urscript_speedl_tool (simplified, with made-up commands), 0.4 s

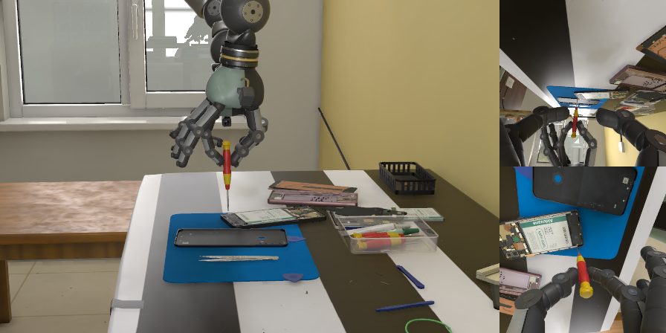R -35 247 1154, -12 99 5, -95 -10 -29, 6, tips 0 -12 144, 23 78 145, 0 11 146, -23 78 145. L -33 263 1324, 4 71 -71, 100 0 5, 29, tips 0 24 129, 23 -102 129, 0 -23 131, -23 -103 129. Base. Camera 1051, 0 22 97, 100 0 0

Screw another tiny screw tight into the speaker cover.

right: speedl(in_tool([0.001, 0.002, 0.000, -0.19, 0.22, -2.16]), a=5)
right: rq_move(255)
right: set_thumb([0.000, 0.000, 0.000])
right: set_index([0.000, 0.000, 0.000])
right: set_middle([0.000, 0.000, 0.000])
right: set_ring([0.000, 0.000, 0.000])
left: speedl(in_tool([0.000, 0.000, 0.000, 0.00, 0.00, 0.00]), a=5)
left: rq_move(196)
left: set_thumb([0.000, 0.000, 0.000])
left: set_index([0.000, 0.000, 0.000])
left: set_middle([0.000, 0.000, 0.000])
left: set_ring([0.000, 0.000, 0.000])
set_base([0.000, 0.000, 0.000])
